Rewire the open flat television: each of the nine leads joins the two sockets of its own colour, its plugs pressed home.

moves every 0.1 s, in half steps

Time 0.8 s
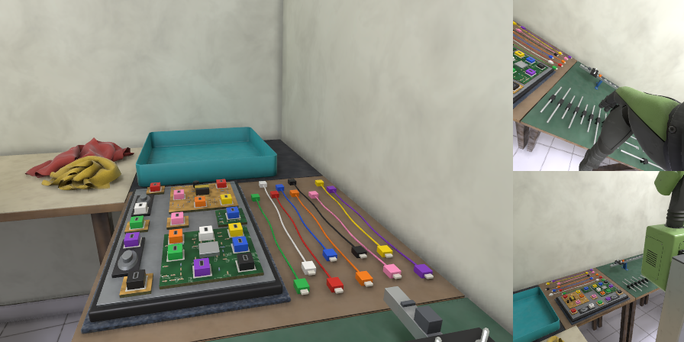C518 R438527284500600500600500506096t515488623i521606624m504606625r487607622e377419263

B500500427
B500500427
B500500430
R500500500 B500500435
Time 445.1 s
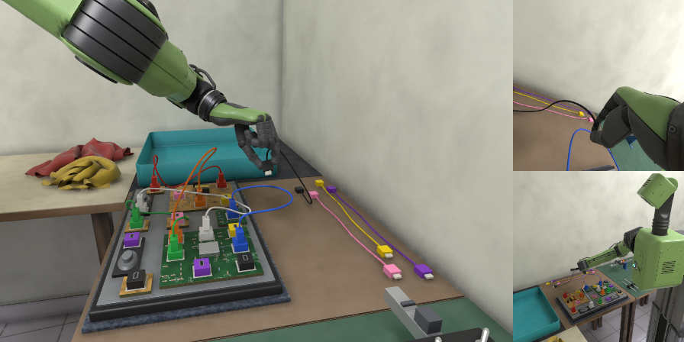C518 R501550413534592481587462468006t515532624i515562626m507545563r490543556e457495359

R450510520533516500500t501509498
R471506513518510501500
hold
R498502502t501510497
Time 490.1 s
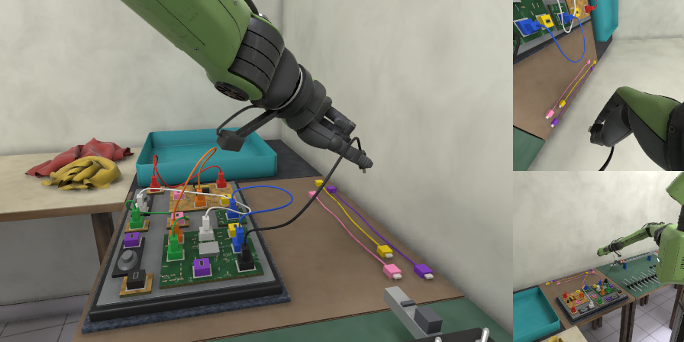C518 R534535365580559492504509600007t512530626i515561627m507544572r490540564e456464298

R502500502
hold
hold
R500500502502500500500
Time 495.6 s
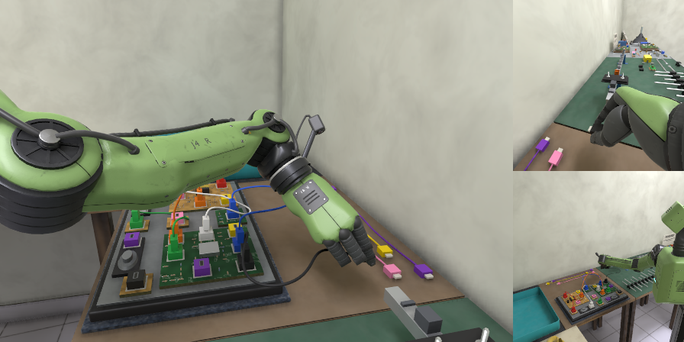C518 R537569358556581516523503403007t512530626i515561627m507544573r490540564e449525326

R500544500e500544498
R500540502e500542500
R500528502e502538498
R500516500e502522498
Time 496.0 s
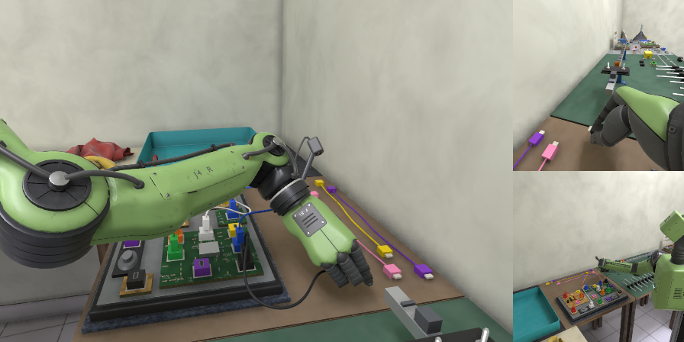C518 R537577358556581516523503403007t512530626i515561627m507544573r490540564e450535325

R500504500e500508498
hold
hold
hold
hold
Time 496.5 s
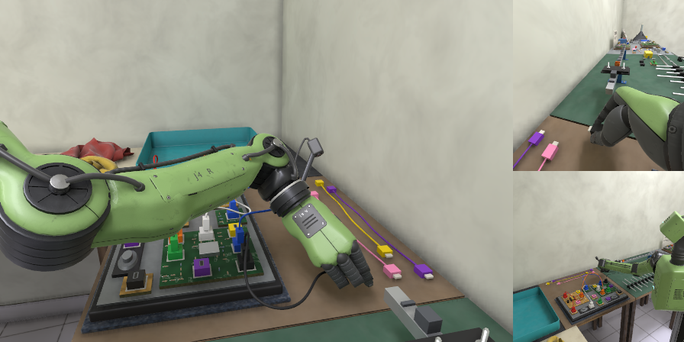C518 R537577358556581516523503403007t512530626i515561627m507544573r490540564e450536325

R499502506499488494500
R498504512500474490500
R495508515500464486500
R497512518503458482500
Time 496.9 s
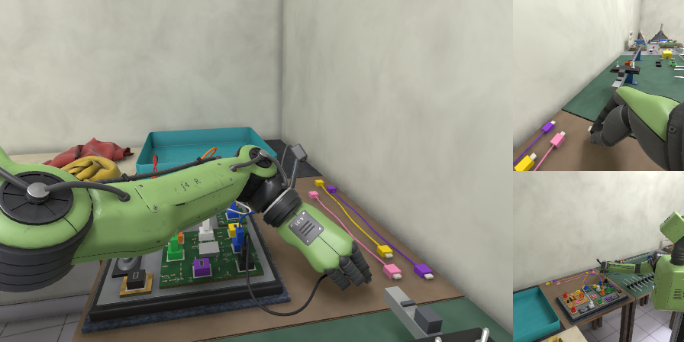C518 R536578361559576527542500409007t512530626i515561627m507544573r490540564e448536319

R497518520505452483500
R497522520506452487500
R497526518507458493500
R500524514507468497500
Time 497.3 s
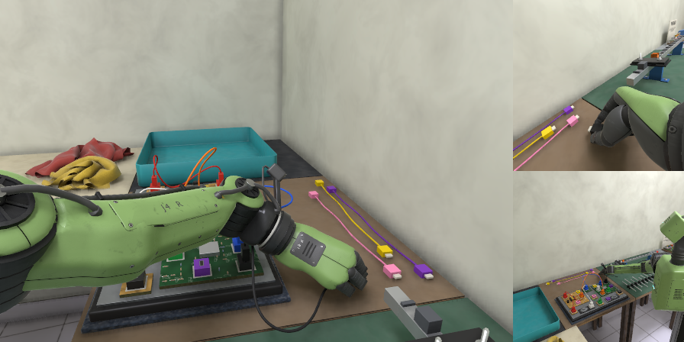C518 R536582365553570547567499426007t512530626i515561627m507544573r490540564e446533307

R499522508504480499500
R499518504502490500500
R500514502500496502500
R500508502t502507499i501494499
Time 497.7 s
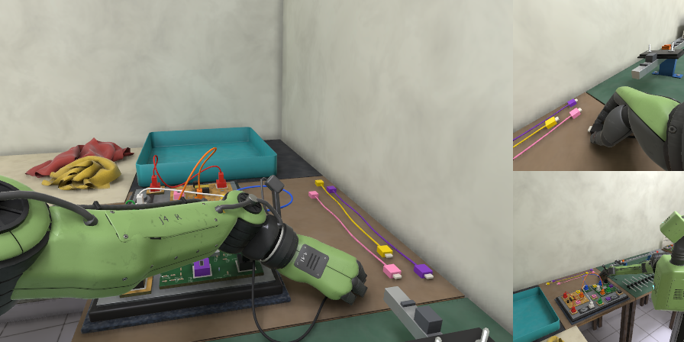C518 R536586367548570553574500433007t513530626i515561627m507544573r490540564e446533306

Rt501502500i501498500
R500502500t500499500i500500499
Rt499497500i500501499
Rt499496499i499502499
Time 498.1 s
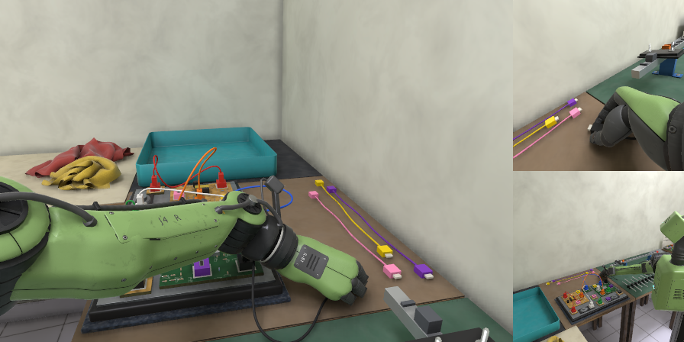C518 R536586367548570553574500433009t513530626i515564627m507544573r490540564e445533306

Rt499494500i499503500
Rt500490499i499508499r500500501
Rt501491499i500505499m500500501
Rt501494499i500502499r500500501
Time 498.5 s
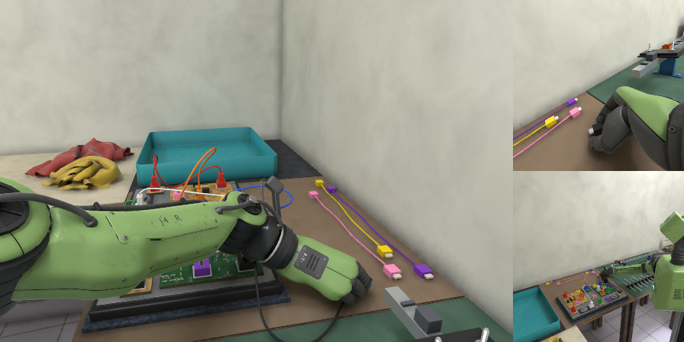C518 R536586367548570553574500433020t514521624i515569626m507544574r490540565e445534306

Rt501499499
Rt500505500i500498500
Rt500505500
Rt500504500
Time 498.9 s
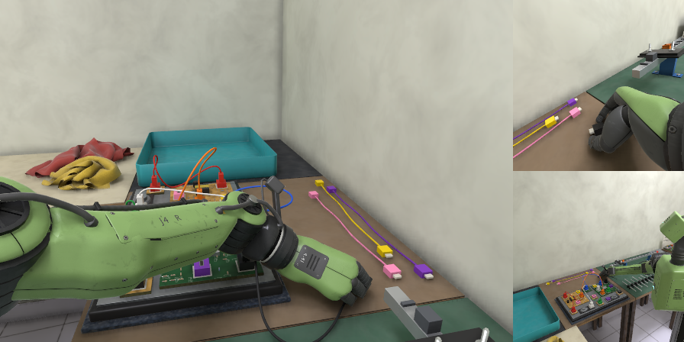C518 R536586367548570553574500433016t515525624i515568626m507544574r490540566e445534306

hold
Rt500501500
hold
Rt500499500i500502499
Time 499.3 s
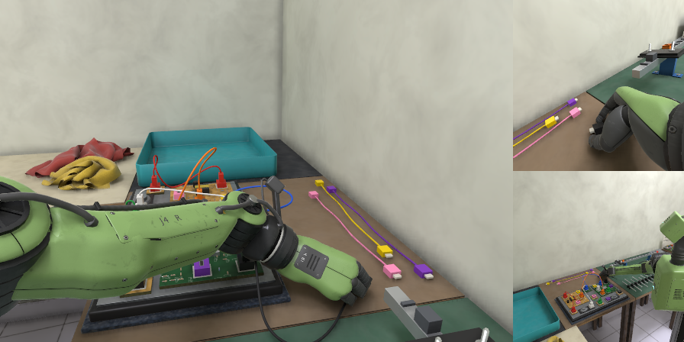C518 R536586367548570553574500433015t515525624i515567626m507544574r490540566e445534306

R500500498500498498500
R500500498502492498500i500502500
R499502494505484497500
R499502492509476495500
